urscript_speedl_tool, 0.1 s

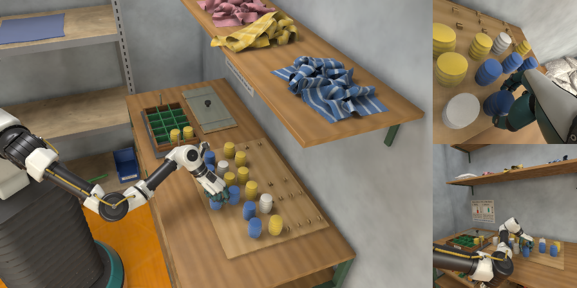R 0 1052 903, 0 100 0, 90 0 -43, 49, tips 15 13 125, 24 78 126, 6 76 126, -10 40 66, -21 39 60. Base. Camera 1116, 0 65 76, 100 0 0

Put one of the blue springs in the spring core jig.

speedl(in_tool([0.000, 0.000, 0.000, 0.00, 0.00, 0.00]), a=5)
rq_move(147)
set_thumb([0.000, 0.010, 0.000])
set_index([0.000, -0.028, 0.000])
set_middle([0.000, -0.024, 0.000])
set_ring([0.000, 0.000, 0.000])
set_little([0.000, 0.000, 0.000])
set_base([0.000, 0.000, 0.00])
